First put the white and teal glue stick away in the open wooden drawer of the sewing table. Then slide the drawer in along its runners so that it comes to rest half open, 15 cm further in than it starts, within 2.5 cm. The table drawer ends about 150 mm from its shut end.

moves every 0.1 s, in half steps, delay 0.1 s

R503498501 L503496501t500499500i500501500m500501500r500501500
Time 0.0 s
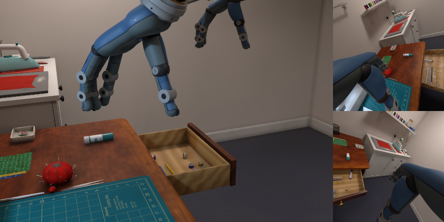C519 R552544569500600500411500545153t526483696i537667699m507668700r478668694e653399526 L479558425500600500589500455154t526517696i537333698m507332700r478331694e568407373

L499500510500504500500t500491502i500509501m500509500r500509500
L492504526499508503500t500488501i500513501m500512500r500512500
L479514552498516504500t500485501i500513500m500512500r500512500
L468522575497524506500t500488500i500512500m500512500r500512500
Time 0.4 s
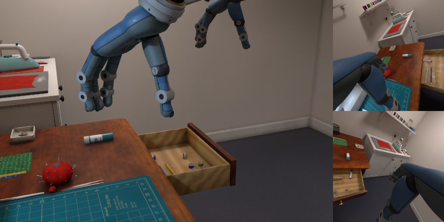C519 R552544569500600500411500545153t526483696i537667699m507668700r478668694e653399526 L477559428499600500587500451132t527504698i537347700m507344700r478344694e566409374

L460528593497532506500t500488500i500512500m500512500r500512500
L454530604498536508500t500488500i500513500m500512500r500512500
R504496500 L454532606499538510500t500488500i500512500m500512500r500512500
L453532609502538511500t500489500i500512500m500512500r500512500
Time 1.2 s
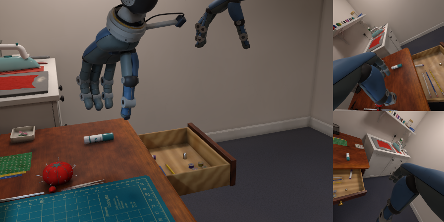C519 R552544569500600500411500545153t526483696i537667699m507668700r478668694e653399525 L460572464491600496558502419073t527476698i537378700m507376700r478376694e542434382

L451536606504536511500t500498500m500505500r500504500
L452538603503534510500t500497500i500505500m500502500
L456546595503528510500i500501500m500502500
L460552586505524509500t500493499i500504499m500502499
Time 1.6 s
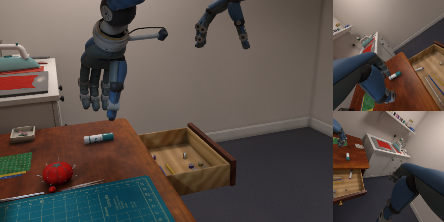C519 R552545569500600500411500545153t526483696i537667699m507668700r478668694e653399525 L451579483487599497539502408064t527471698i537382700m507381700r478380694e531453386

L471552568505516509500t501485498i500508499m500505499
L479548547t499500500i500499500m499500500
L490532527506504506500t499505501m500498501
hold
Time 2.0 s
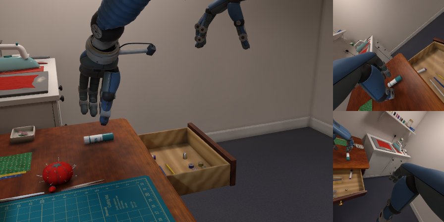C519 R552545569500600500411500545153t526483696i537667699m507668700r478668694e653399525 L446588492485599498532503405058t526467698i537383699m507382699r478380694e527467392

L502502503
hold
hold
hold
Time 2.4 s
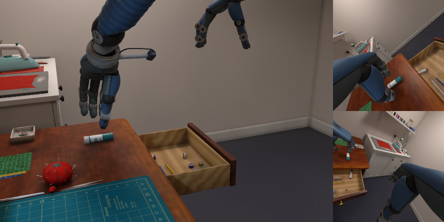C519 R552544569500600500411500545153t526483696i537667699m507668700r478668694e653399526 L446589493483599500531505405062t526469698i537382699m507381700r478380694e526468391

hold
hold
L504492500
hold
hold
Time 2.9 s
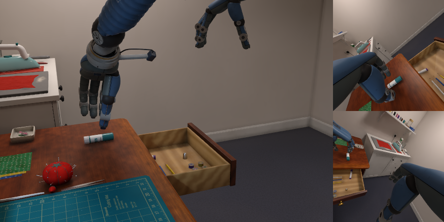C519 R552545569500600500411500545153t526483696i537667699m507668700r478668694e653399526 L446589493483599500531506405062t526469698i537382699m507381700r478380694e526468391

hold
hold
L494508510t500495500i500503500m500505500r500504500
L485524525t500494500i500509500r500510500
L475546540499498498500t500494500i500504501m500505500r500505500
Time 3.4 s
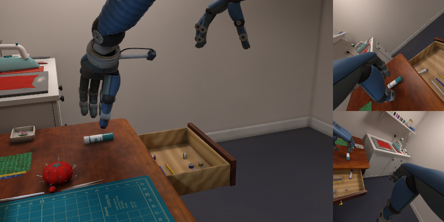C519 R552544569500600500411500545153t526483696i537667699m507668700r478668694e653399526 L445589494483599500531506405057t526466698i537384699m507384700r478382694e526471392

L468562549t500495500i500504500m500505500r500505500
L477568539t501500500i500501500m500501500r500503500
L488568523t501494499i500505499m500502499
L497560506t500498500i500502500m500503500
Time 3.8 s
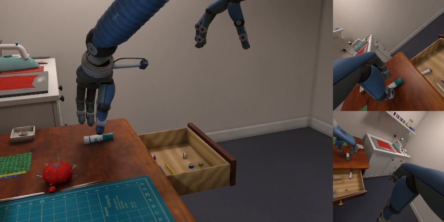C519 R552545569500600500411500545153t526483696i537667699m507668700r478668694e653399525 L440600501486599499532503405047t527462698i537389700m507388700r478390694e525486402

L503548501t500493498i500503499m500503499
L503530498t499501500i500500501m500502500
hold
Li500499500
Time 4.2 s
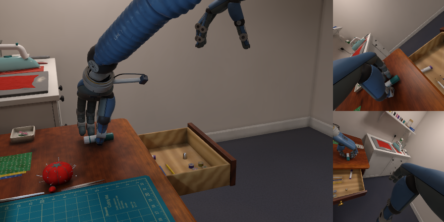C519 R552544569500600500411500545153t526483696i537667699m507668700r478668694e653399526 L440608502484599499533505406039t527457697i537391700m507391699r478390694e525490403

Lt500503501
L503506498t500503501
Lt500499501i500504500m500503500r500504500
Lt500491500i500511500m500511500r500512500
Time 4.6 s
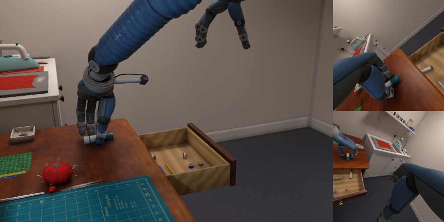C519 R552545569500600500411500545153t526483696i537667699m507668700r478668694e653399526 L440608502484599499533505406041t526458697i537391699m507391699r478390694e525490403

R502496499 Lt500490500i500511500m500511500r500512500
Lt500498500i501500500m500499500r500504500
Lt501492498i500502499m500500499r500503500
Lt502485496i500507498m500503499
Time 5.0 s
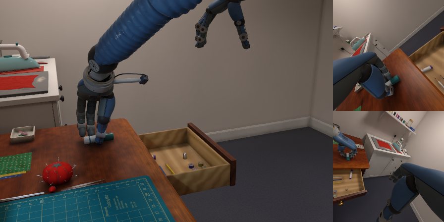C519 R552544569500600500411500545153t526483696i537667699m507668700r478668694e653399526 L440608502484599499533504406026t526452698i537401699m507400699r478402694e525490403

Lt502480495i499511497m500507498r500502500
Lr500502500
L504500500
L504488500i500508498
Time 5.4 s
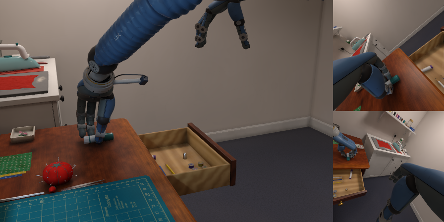C519 R552544569500600500411500545153t526483696i537667699m507668700r478668694e653399526 L440608502484599499533504406018t526446696i536402699m507402699r478404694e525491403

L504470500i500509498
L504444500t502486496m500504499
L504422500
L504422500
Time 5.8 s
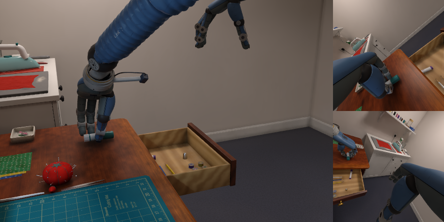C519 R552545569500600500411500545153t526483696i537667699m507668700r478668694e653399526 L440603502484599500532505406018t526446697i537402699m507401699r478405694e525485401

L504440500
L503466498
hold
hold
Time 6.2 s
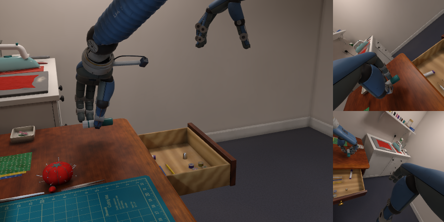C519 R552544569500600500411500545153t526483696i537667699m507668700r478668694e653399526 L440594502484599500532505406018t526446697i537402699m507401699r478405694e526480401

hold
hold
hold
hold
L520496507
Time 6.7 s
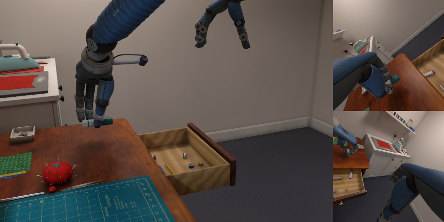C519 R552544569500600500411500545153t526483696i537667699m507668700r478668694e653399526 L440594502484599500532505406018t526446697i537402699m507401699r478405694e526479401

L542498517501500502500
L576498530
L600500539501502502500i500510497m500505498r500501500
L616500548503502501500
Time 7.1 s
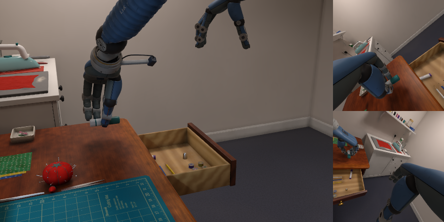C519 R552544569500600500411500545153t526483696i537667699m507668700r478668694e653399526 L450594506483599501532507406018t526446697i537402699m507402699r478405694e528472402

L622500549
L625502551500502500500
L627502550500502500500
L627504550500502500500
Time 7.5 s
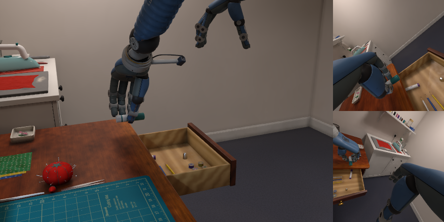C519 R552545569500600500411500545153t526483696i537667699m507668700r478668694e653399526 L471595516482598503532509406018t526446697i537402699m507402699r478406694e535459412

L626506549502502499500
L622516549
L615534546
L594562537499502498500
